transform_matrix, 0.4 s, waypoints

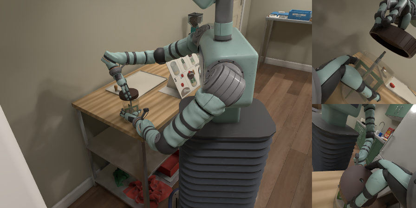R 432 -191 172, -34 -7 -94, -25 97 2, 81, tips 13 -17 100, 17 92 103, 4 91 105. L 426 -198 58, 0 -99 -14, -100 0 0, 81, tips 13 8 104, 18 -93 102, 3 -92 103. Base. Camera 185 883 779, 8 -84 -53, -100 -7 -4
right matrix: -0.905 -0.253 -0.342 0.432 -0.244 0.967 -0.070 -0.191 0.349 0.020 -0.937 0.172; gripper: 0.081; thumb: 0.013 -0.017 0.100; index: 0.017 0.092 0.103; middle: 0.004 0.091 0.105
left matrix: -0.004 -1.000 -0.002 0.426 -0.137 0.002 -0.991 -0.198 0.991 -0.003 -0.137 0.058; gripper: 0.081; thumb: 0.013 0.008 0.104; index: 0.018 -0.093 0.102; middle: 0.003 -0.092 0.103
base: 0.000 0.000 0.000

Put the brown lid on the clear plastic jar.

right matrix: -0.888 -0.312 -0.338 0.431 -0.299 0.950 -0.090 -0.192 0.349 0.021 -0.937 0.169; thumb: 0.013 -0.006 0.103; index: 0.016 0.084 0.105; middle: 0.005 0.083 0.106
left matrix: -0.004 -1.000 -0.002 0.425 -0.137 0.002 -0.991 -0.198 0.990 -0.004 -0.137 0.058; gripper: 0.073; thumb: 0.013 -0.015 0.107; index: 0.017 -0.077 0.106; middle: 0.003 -0.086 0.105
